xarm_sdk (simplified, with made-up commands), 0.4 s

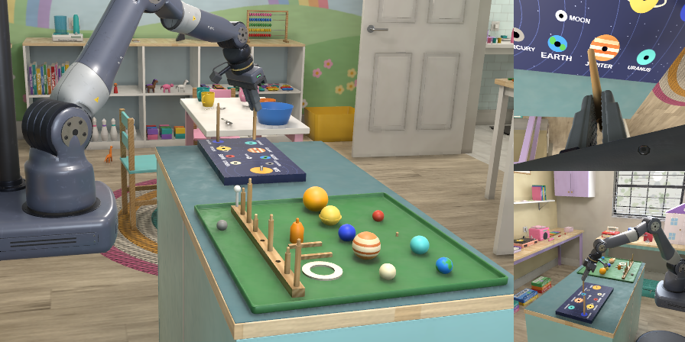R 589 376 164, 37 21 -90, -49 87 0, 9. Base. Camera 104 -1400 523, 26 92 -29, 97 -26 3
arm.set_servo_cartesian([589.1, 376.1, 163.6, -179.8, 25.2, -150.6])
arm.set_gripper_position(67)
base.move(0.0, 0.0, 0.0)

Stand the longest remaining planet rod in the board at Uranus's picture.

arm.set_servo_cartesian([604.6, 458.9, 148.6, -180.0, 25.4, -138.8])
arm.set_gripper_position(0)
